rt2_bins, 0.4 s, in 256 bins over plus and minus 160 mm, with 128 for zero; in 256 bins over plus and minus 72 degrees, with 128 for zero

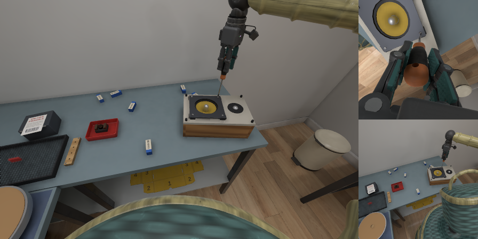R 737 -163 291, -2 0 -100, 78 -63 -1, 30. Base. Head 3 46. Camera 131 4 568, 69 4 -72, 6 -100 0

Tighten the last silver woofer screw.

0 129 127 128 129 128 209 255 128 128 128 128 128
